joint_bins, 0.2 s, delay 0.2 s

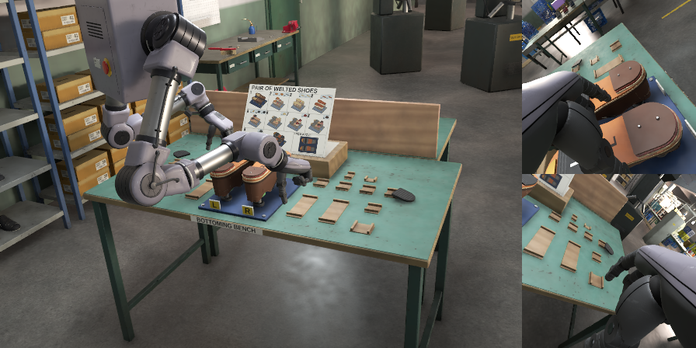R joints -38 15 135 10 -50 0, 306 -291 220, 16 -1 -99, 97 18 16, 55, tips 15 -1 124, 25 94 125, 5 43 74, -11 40 66, -27 38 59. L joints -11 11 124 39 -87 -43, 356 216 198, -4 -1 -100, -58 81 2, 71, tips 15 12 123, 26 -105 125, 5 -43 75, -11 -40 66, -27 -38 59. Torso joints 662. Base. Camera -460 -1314 837, 49 77 -40, 82 -56 -7

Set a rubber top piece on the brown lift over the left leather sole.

127 128 128 128 129 128 148 128 128 128 128 128 128 128 128 128 128 128 128 128 128 128 127 128 129 128 128 128 189 128 128 128 128 128 128 128 128 128 128 128 128 128 128 128 128 163 152 137
